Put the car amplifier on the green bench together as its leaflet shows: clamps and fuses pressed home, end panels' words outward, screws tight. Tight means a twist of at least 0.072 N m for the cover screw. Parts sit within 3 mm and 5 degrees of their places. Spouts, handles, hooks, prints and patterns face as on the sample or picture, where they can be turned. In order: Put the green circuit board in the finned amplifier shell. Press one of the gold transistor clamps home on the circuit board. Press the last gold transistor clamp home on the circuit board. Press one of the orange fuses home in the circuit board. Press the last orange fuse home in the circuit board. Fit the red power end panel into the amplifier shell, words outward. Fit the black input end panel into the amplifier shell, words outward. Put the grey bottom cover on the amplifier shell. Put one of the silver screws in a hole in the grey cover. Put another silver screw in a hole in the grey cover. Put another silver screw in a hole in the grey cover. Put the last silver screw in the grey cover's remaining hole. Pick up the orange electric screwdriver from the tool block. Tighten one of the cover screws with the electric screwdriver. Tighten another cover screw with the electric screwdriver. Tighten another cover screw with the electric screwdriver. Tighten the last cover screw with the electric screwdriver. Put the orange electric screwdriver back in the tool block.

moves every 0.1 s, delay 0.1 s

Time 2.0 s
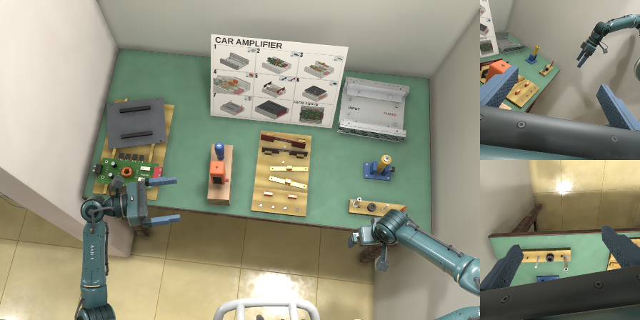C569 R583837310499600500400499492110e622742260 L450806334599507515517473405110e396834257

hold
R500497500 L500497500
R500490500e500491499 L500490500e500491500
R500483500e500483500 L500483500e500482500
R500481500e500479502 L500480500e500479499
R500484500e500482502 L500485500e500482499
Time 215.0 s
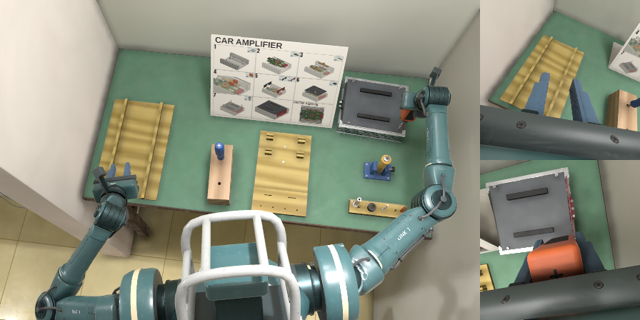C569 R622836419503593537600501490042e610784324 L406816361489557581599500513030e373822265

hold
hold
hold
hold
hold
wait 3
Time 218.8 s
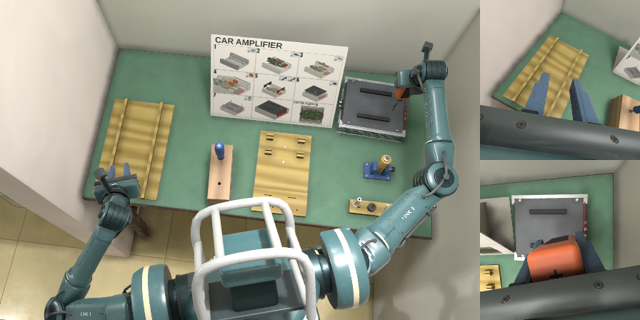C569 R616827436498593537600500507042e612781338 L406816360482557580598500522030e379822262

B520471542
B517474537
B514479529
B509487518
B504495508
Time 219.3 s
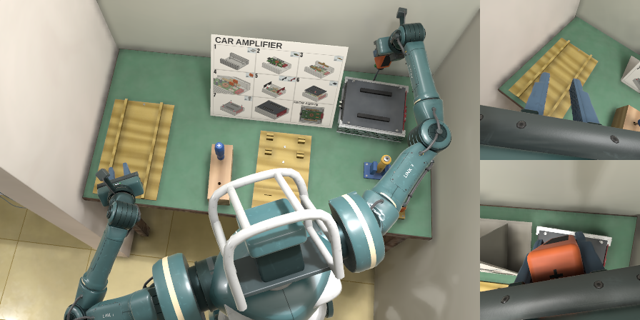C569 R602827463493593536598500520042e611781366 L405816359472557577594500535030e392822258

hold
hold
hold
hold
hold
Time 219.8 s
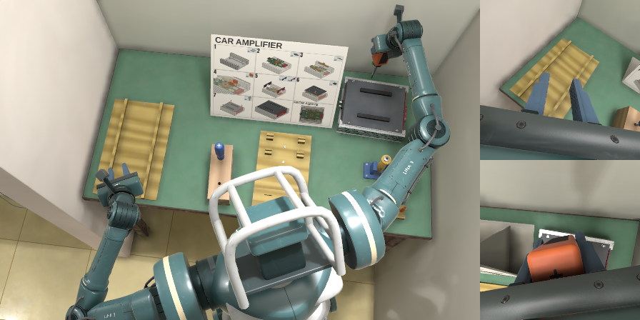C569 R601827464492593537598500521042e611781369 L404816359471557577594500535030e393822257

hold
R505498497500502500500
R512498495500504500500
R522497491500507500500
R529497488500510500500
R537500484500512500500
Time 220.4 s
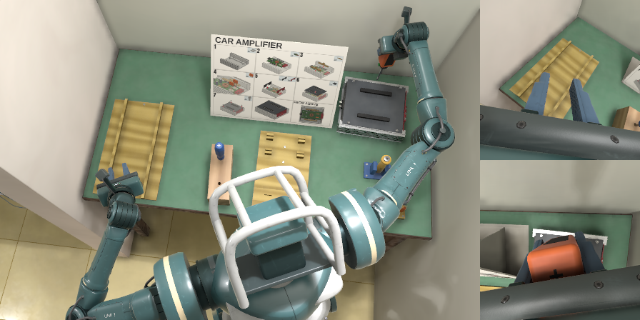C569 R608827462495593537599500513042e614781367 L404816359471557577594500535030e393822257

R540502483500513500500
R538503484500513500500
R529504487500510500500
R518504492500506499500
R511503495500504499500
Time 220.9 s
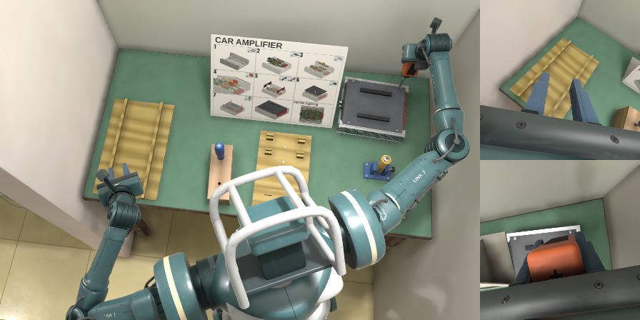C569 R626829454503593537600500492042e621781359 L404816359471557577594500535030e393822257

hold
R502500499
hold
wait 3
R499498499
R499498498
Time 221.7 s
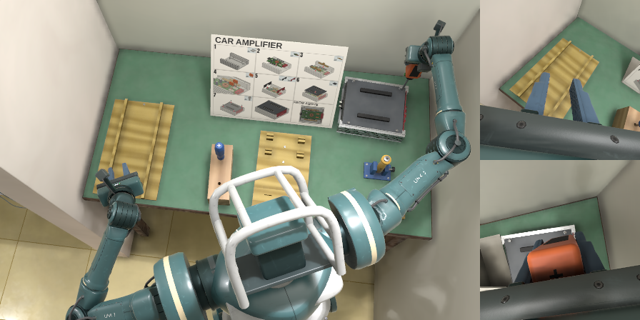C569 R628830454504593537599500489042e622781358 L404816359471557577594500535030e393822257

hold
hold
hold
R501500504500500501500
R502502507
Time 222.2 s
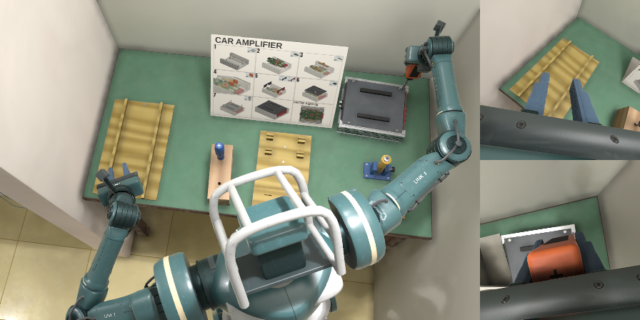C569 R628830454504593537599500489042e622781358 L404816359471557577594500535030e393822257

R502504511
R502506512
R502506508500500501500
R502506504
R501506501
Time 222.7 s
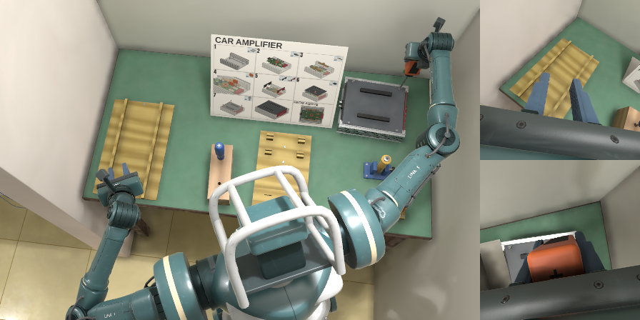C569 R629834459502593537599502490042e617782364 L404816359471557577594500535030e393822257

R500506500
R499506500
R499507501
R499508501
hold
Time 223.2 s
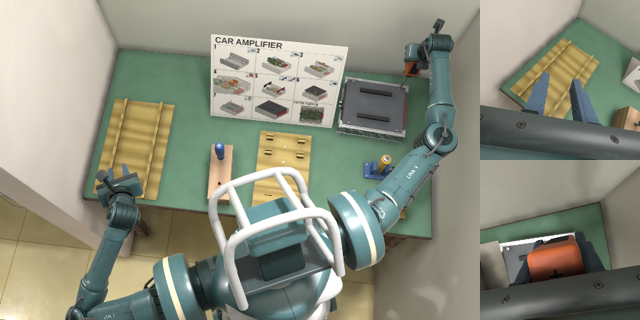C569 R630835459503593537599501489042e616783364 L404816359471557577594500535030e393822257

hold
hold
hold
hold
hold
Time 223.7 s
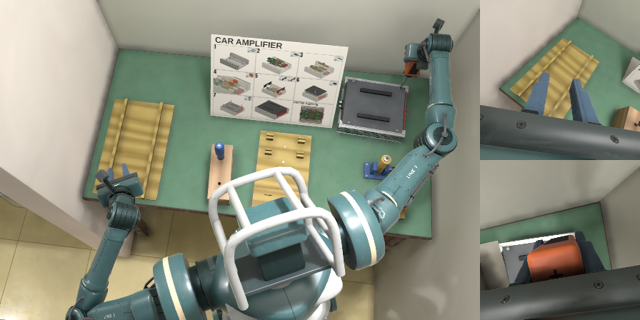C569 R630835459503593537599501489042e616783365 L404816359471557577594500535030e393822257

R500508501
hold
hold
R499508501
hold
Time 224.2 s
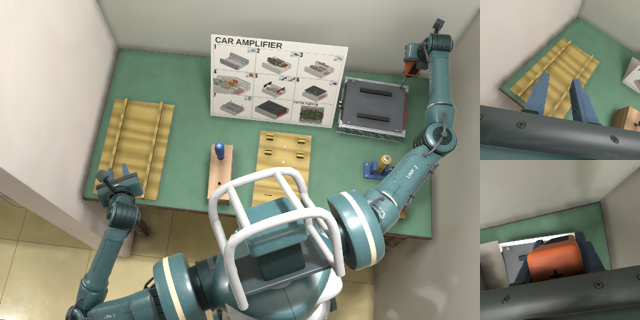C569 R630835459503593537599501489042e616783365 L404816359471557577594500535030e393822257

hold
hold
hold
hold
hold
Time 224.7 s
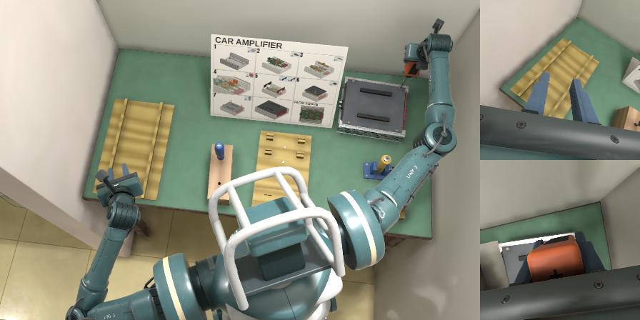C569 R630835459503593537599501489042e616783365 L404816359471557577594500535030e393822257

hold
hold
R500507500
hold
hold
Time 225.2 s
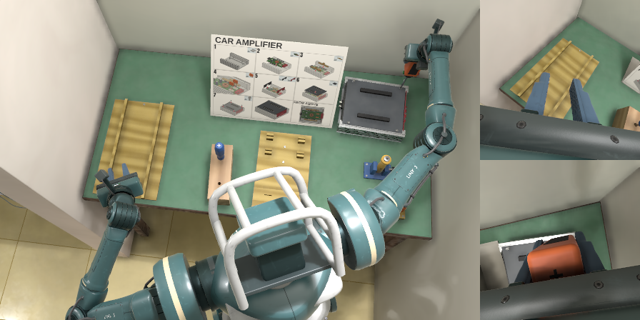C569 R630836459503593537599501490042e616783365 L404816359471557577594500535030e393822257

R499508501
hold
hold
hold
hold
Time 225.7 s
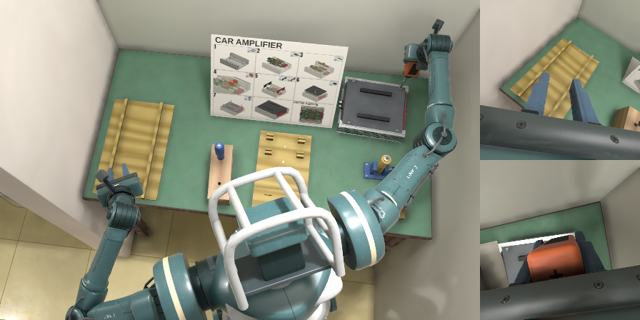C569 R630836459503593537599501489042e616783365 L404816359471557577594500535030e393822257

hold
hold
hold
hold
hold
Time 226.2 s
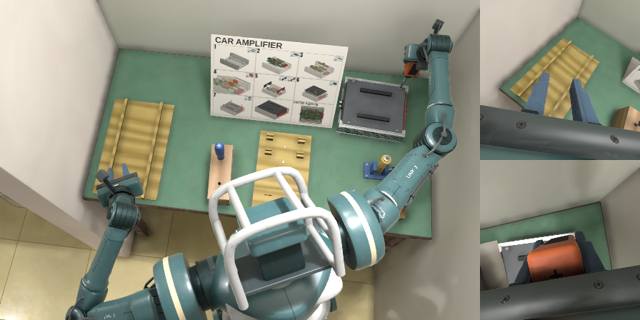C569 R630836459503593537600501490042e616784365 L404816359471557577594500535030e393822257

hold
hold
hold
R499507501500502500500
hold
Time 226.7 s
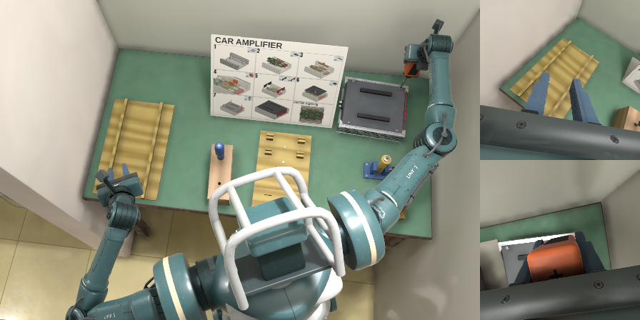C569 R630836459502593537600501491042e616784365 L404816359471557577594500535030e393822257

hold
hold
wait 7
R500506500500500501500
R500504500500498501500
R499502500500496501500
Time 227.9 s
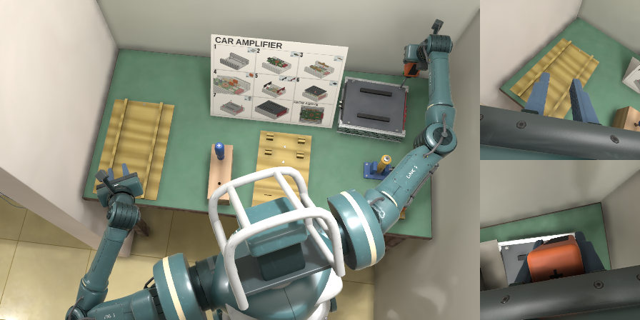C569 R629836459503593537600500491042e616784364 L404816359471557577594500535030e393822257

R499499500500495501500
R499496499
R499493499500498500500
R499491499
R500492500
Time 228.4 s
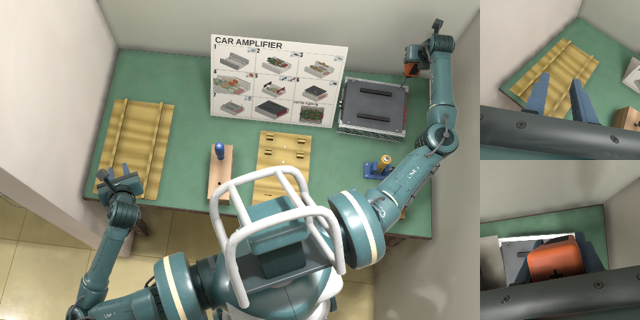C569 R629835459500593537600501497042e617783364 L404816359471557577594500535030e393822258

R500495500
hold
hold
hold
R498497500
R494494500500498500500
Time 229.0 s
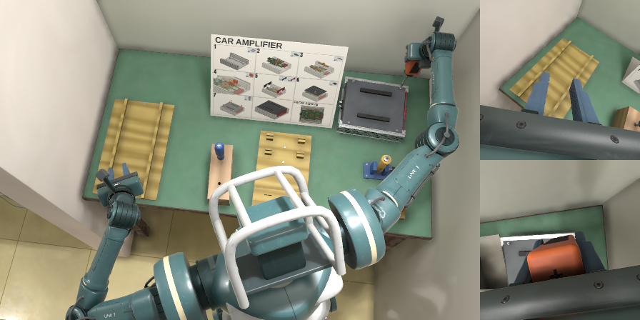C569 R629833459500593537600501498042e616783364 L404816359471557577594500535030e393822257

R485491500500495500500
R475490501500492500500
R462490503500487500500
R452491504500484500500
R446494504500482500500
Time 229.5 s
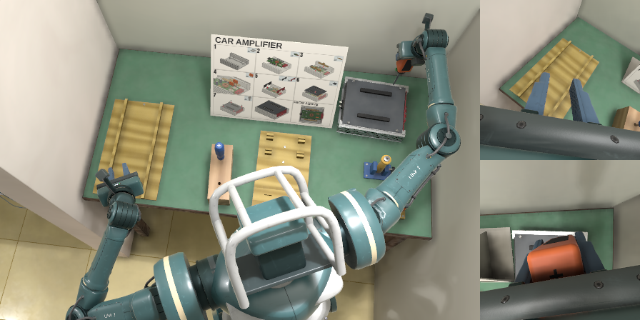C569 R619829459496593537599501510042e617782364 L404816359471557577594500535030e393822257

R446497503500482500500
R452501502500484500500
R462503502500487500500
R475503501500491501500
R485503500500495501500
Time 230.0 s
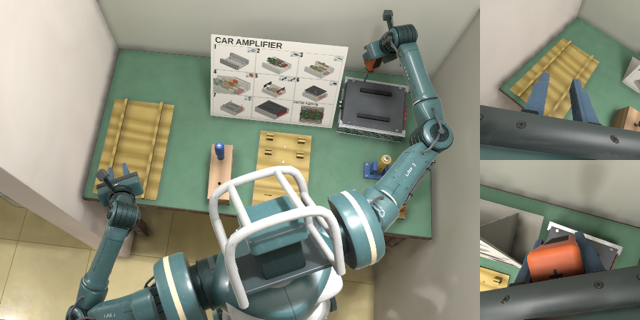C569 R594829460486593535593500537042e613783367 L404816359471557577593500535030e393822257

R494501500500498500500
hold
hold
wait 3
R501499499
hold
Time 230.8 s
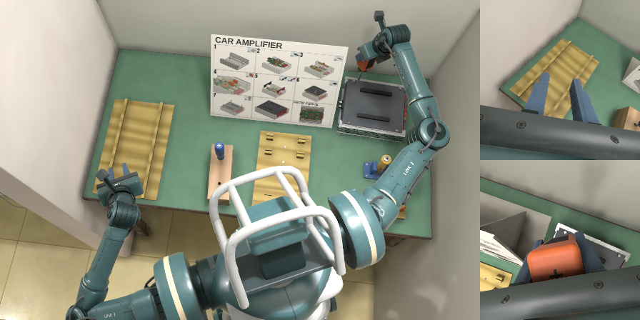C569 R589830461483593534590500544042e612784368 L404816359471557577594500535030e393822257

hold
hold
R499500503
R497502507
R496504511500499500500
